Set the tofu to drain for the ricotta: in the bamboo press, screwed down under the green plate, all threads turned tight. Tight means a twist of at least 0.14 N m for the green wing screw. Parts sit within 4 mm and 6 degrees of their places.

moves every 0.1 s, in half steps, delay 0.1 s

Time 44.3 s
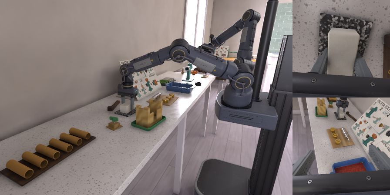C518 R605535618429542443431474567110e679469593 L472605508500600500410500544046e540518481

R501498498443534454500 L504484496
R501500498436538448500 L506470492500502500500
R503500499436538448500 L512454481500504500500
R503500499435540447500 L520440470500506500500
R503498499435538450500 L529432454500508500500
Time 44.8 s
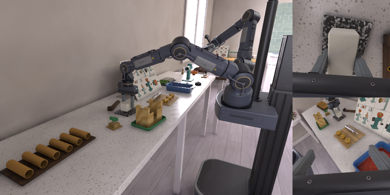C518 R604535618429542443449525582110e679469593 L473602507500600499410500544046e542514479

R503498499435538450500 L538430445500510500500
R502498505452532458500 L543432436500510500500
R500500513478522476500 L545434433500510500500
R497506530505518489500 L545440433500510500500
R494518548518520491500 L540448442500510500500
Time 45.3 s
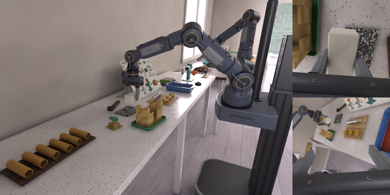C518 R604535619429543444494576565110e679469592 L481586494500600499414500551046e552498468

R495532560523524489460 L532460453500508500500
R495550564526526488460 L522474469
R495562564527526487460 L514484480501502498500
R496568563528528485500
R497568559529528487460
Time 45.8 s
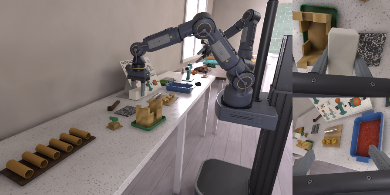C518 R603545633425559470517562577108e679469593 L489576481500600500418500557045e560490461

R498570557529528487460
R500572558529528487467
R499570555527528487500
R499570555527528487500
R498568553527528487500
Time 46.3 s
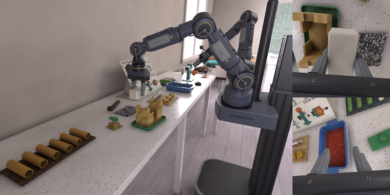C518 R602564648429571503542539582046e677471598 L489576481500600500418500557045e560490461

R501558543524522487500
R504538529515516492500
R505520518509510496500
R504512511508506497500
R500512509508504497500
